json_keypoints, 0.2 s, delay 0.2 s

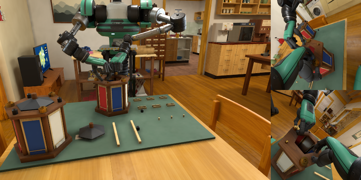R 502 -45 212, -4 24 -97, -20 95 25, 16, tips 15 31 124, 24 62 125, 6 62 125, -10 40 66, -21 39 60. L 366 3 194, -1 1 -100, -79 61 1, 20, tips 17 -23 107, 17 -71 108, 6 -44 74, -10 -40 66, -21 -39 60. Base. Camera 1404 96 468, -94 2 -34, 2 100 0
{"right": {"points": [507.1, -74.6, 328.5, 505.6, -62.3, 207.8, 498.6, -28.5, 216.6], "thumb": [14.8, 31.3, 123.8], "index": [23.7, 61.9, 125.5], "middle": [6.2, 62.0, 125.4], "ring": [-9.6, 40.5, 66.3], "little": [-20.8, 39.3, 59.8]}, "left": {"points": [366.3, 2.4, 313.7, 349.9, 15.2, 193.9, 381.3, -9.0, 193.6], "thumb": [16.7, -22.6, 106.7], "index": [16.9, -70.8, 107.7], "middle": [6.4, -43.7, 73.7], "ring": [-9.7, -39.8, 65.8], "little": [-21.0, -39.1, 59.7]}, "base": [0.0, 0.0, 0.000]}

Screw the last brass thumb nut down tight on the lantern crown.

{"right": {"points": [507.6, -76.1, 319.7, 506.3, -68.5, 197.7, 497.5, -25.1, 209.1], "thumb": [14.8, 21.3, 126.8], "index": [23.8, 62.0, 125.5], "middle": [6.2, 62.1, 125.4], "ring": [-9.7, 40.6, 66.2], "little": [-21.3, 38.8, 59.6]}, "left": {"points": [366.9, 2.2, 313.2, 347.4, -2.9, 193.3, 385.7, 7.1, 193.2], "thumb": [17.3, -21.9, 106.8], "index": [16.9, -70.7, 107.7], "middle": [6.4, -43.7, 73.8], "ring": [-9.8, -39.8, 65.7], "little": [-20.8, -39.0, 59.7]}, "base": [-0.1, 0.1, 0.000]}
